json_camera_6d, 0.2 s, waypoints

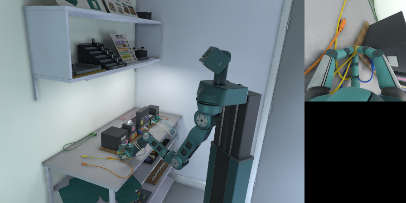R -222 359 1536, -75 31 58, 27 -66 70, 9, tips 0 -13 152, 12 7 152, -11 6 151. Base. Camera 1671, 4 -95 -30
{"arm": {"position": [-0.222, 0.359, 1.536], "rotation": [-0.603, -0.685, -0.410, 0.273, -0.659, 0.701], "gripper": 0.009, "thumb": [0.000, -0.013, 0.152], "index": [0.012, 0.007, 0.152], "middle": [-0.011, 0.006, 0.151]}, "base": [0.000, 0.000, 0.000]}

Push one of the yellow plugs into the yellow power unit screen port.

{"arm": {"position": [-0.220, 0.361, 1.535], "rotation": [-0.541, -0.706, -0.457, 0.309, -0.672, 0.673], "gripper": 0.000, "thumb": [0.000, -0.005, 0.148], "index": [0.001, 0.000, 0.146], "middle": [-0.002, 0.001, 0.146]}, "base": [0.000, 0.000, 0.000]}
